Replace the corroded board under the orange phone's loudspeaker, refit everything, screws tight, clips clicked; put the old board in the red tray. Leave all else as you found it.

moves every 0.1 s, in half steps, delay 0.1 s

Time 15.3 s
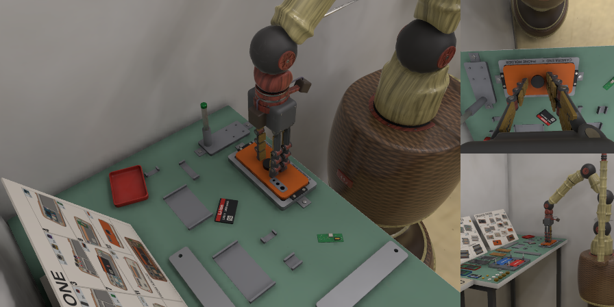C546 R512666404500600500561500421043e582531447

hold
hold
R499496503
hold
hold
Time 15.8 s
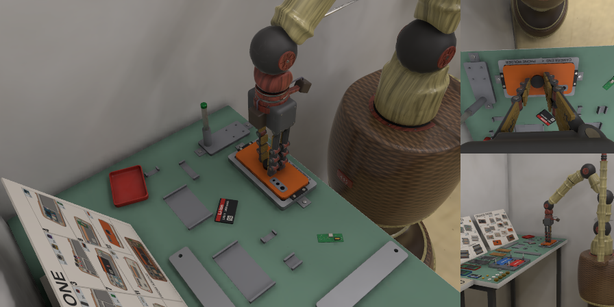C546 R512666404500600500561500421030e582531447

hold
R499494503
R499490503
R499486503
R499480503
R492478497
R474468489
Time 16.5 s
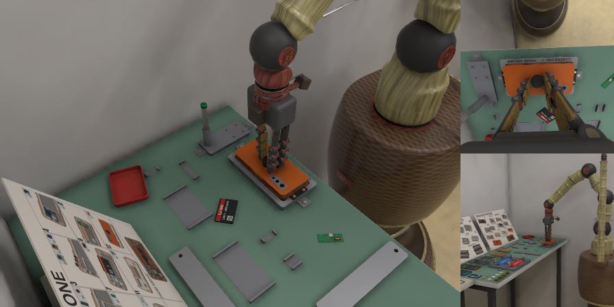C546 R511663404500600500561500421030e583531447

R448468473
R420476461
R403488449
R395496447
R395502447
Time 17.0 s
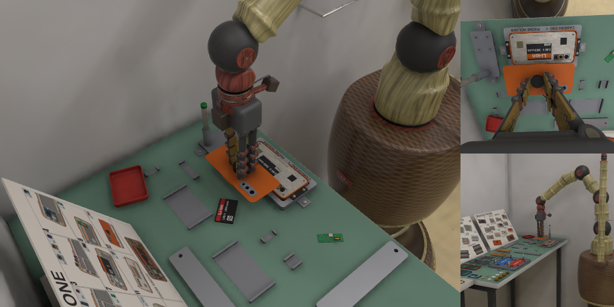C546 R492658394501600501561500421030e571534441

R395504447
R406516450
R422532460
R448542473
R473542487
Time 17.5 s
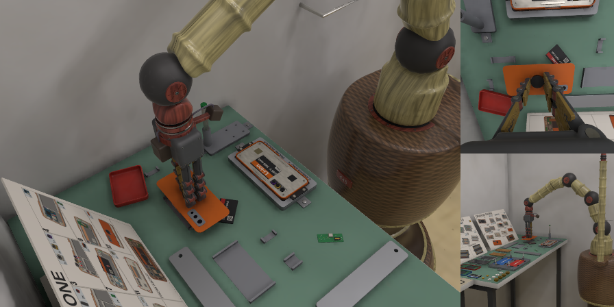C546 R467664381501600501561500421030e550547429

R492530497
R501512502
hold
hold
hold
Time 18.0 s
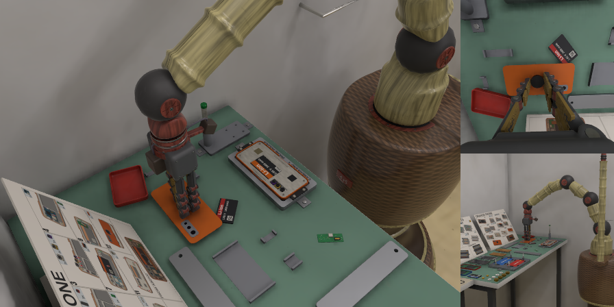C546 R465669379500600500561500421030e546551426

R501502502500500500514
hold
hold
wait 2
R504500503
R504500503
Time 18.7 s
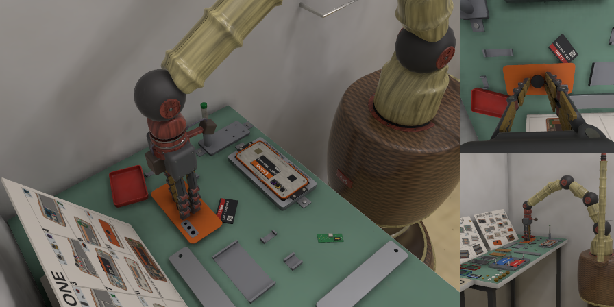C546 R465669379500600500561500421043e545551426

hold
hold
hold
R504474503
R504446503
R502416504
